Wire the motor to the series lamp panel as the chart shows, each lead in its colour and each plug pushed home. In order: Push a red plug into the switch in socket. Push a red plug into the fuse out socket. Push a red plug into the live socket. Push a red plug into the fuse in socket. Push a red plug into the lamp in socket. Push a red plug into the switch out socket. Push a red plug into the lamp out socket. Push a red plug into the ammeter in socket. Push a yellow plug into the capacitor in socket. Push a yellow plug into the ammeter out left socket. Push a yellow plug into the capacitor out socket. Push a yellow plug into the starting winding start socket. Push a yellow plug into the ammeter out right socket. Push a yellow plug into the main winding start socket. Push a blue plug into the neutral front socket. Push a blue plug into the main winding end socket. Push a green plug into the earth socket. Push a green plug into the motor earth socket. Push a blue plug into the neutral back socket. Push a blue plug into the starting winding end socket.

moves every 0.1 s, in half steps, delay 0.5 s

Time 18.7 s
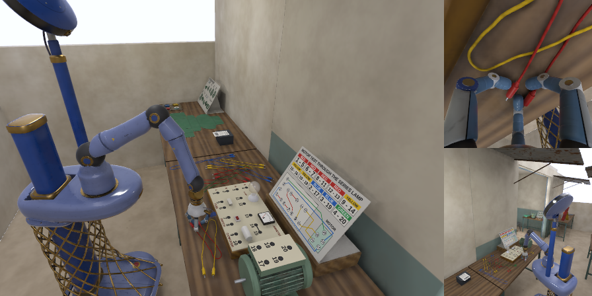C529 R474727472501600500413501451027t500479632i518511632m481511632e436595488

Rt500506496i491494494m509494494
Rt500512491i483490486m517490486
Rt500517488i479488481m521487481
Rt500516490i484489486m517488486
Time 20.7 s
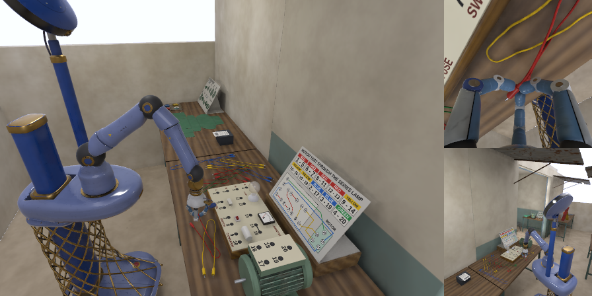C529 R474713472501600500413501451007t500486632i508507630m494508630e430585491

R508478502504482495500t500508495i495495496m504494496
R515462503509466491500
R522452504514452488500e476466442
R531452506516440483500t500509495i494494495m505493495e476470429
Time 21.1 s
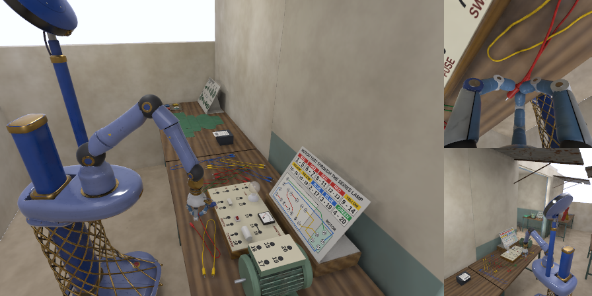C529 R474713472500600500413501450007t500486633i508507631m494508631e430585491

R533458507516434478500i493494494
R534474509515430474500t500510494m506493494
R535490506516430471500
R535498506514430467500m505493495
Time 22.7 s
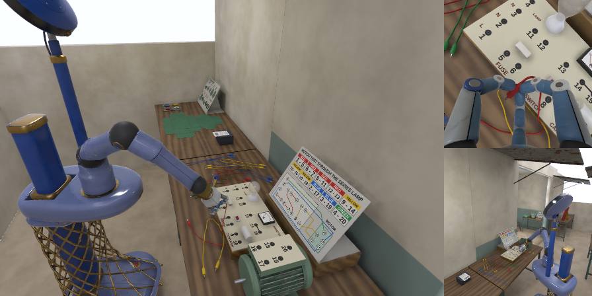C529 R500699479533580551569517429007t500486633i508507631m493508631e422591438

R519520506496474463500t500508495i495494496m504493496
R511518503498486479500
R505512502499494489500
R501506502t500507496i497496497m502495497
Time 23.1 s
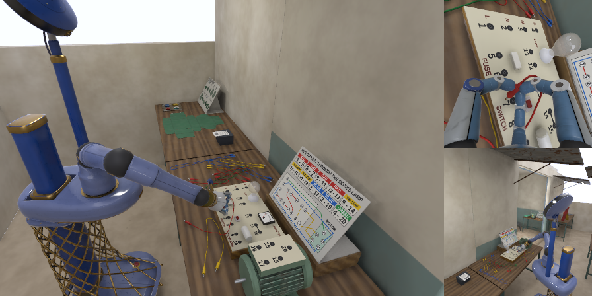C529 R508701481541564565591477465007t500486633i508507631m493508631e419614420

R501502502501500497500
hold
hold
hold
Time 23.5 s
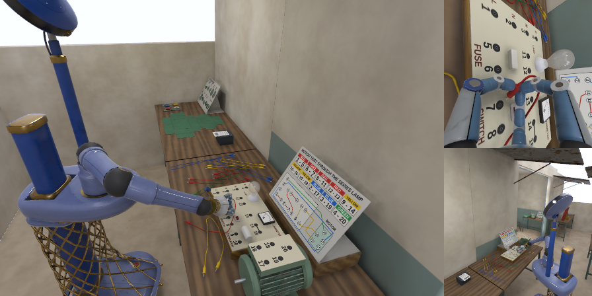C529 R511704482544558569589459478007t500486633i508507631m493508631e418625417

R496510488501500502500
R495520478
R498518483499500503500
R503510496
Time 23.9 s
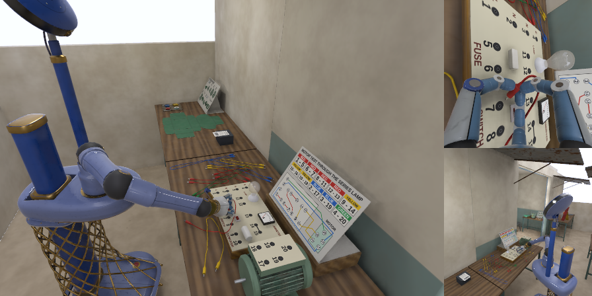C529 R511705482545557569588458478008t500486633i508507631m493508631e418626416

R508508502
R510508502
R505508502
R502506499i496495497
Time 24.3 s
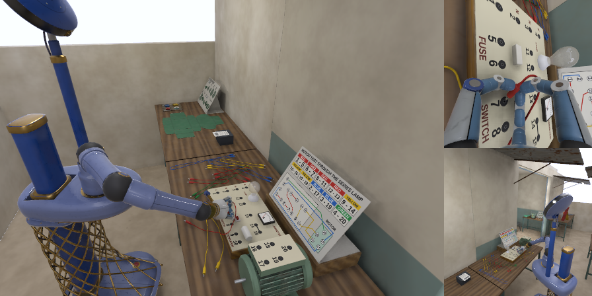C529 R511708479544557569589459478008t500486633i508507631m493508631e418628416

hold
Ri495494496m503494497
Rt500508495i494494495m504493496
Rt500509495m505493496
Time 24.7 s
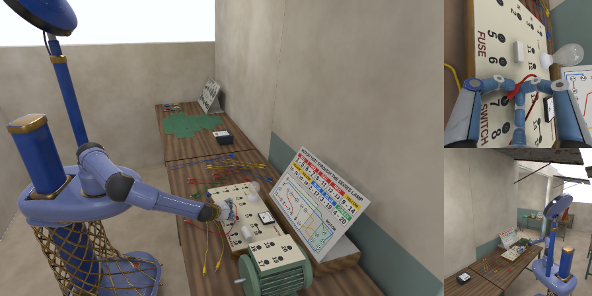C529 R512709480543558569589460478008t500486633i508508631m493508631e419629417

Ri493493494
R498502496
R494500492
R491498487499498507500e496494497
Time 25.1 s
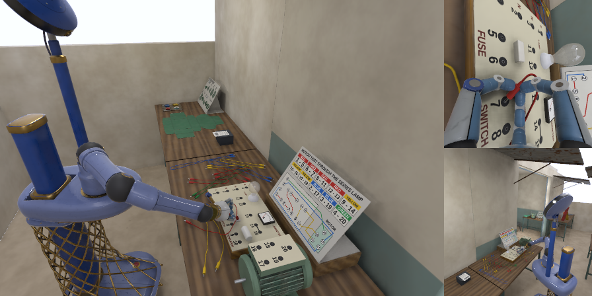C529 R512709480544558569589460478008t500486633i508507632m493508631e419629417

R491496482497494515500i494494495m504493496
R494498480490490528500t500508495m503493496
R497502481483488536500i494495496
R501502486473490539500t500507496i494495497m501493497
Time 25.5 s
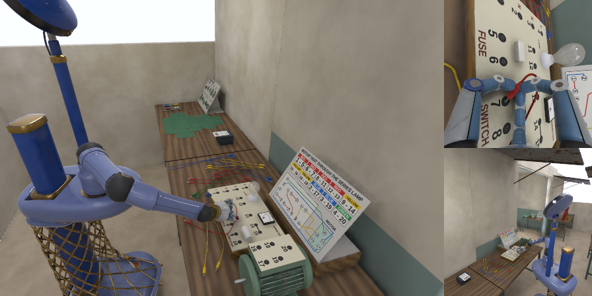C529 R512709479544558569589460478007t500486633i508507632m494508631e419629417

R503502489463492538500i494496497
R506504490457494534500
R505504493454494529500m499493498
R504504495450496522500i495496497
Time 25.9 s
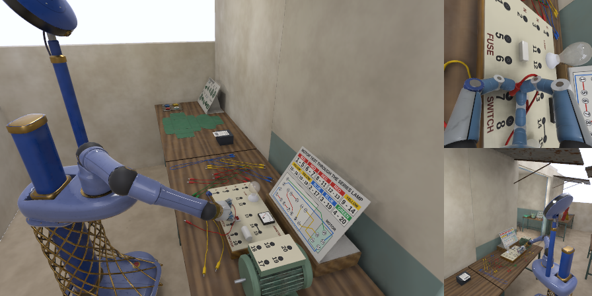C529 R510708477528568568596475486008t500486634i510506631m496509631e424622423

R505504497448498517500
R504502498447500510500
R503502496450500504500
R503502494462500500500
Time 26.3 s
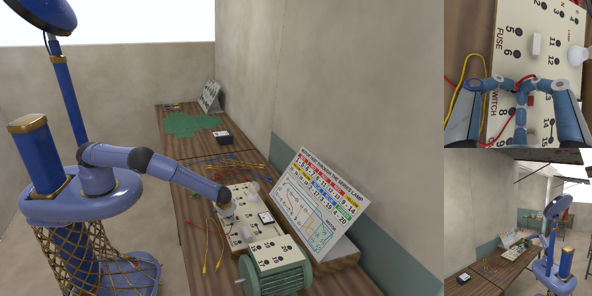C529 R510709474506588547600496494008t500486634i510507632m497509630e435614442

R504502491474500498500
R502504492486500499500
R500506496493500499500
hold
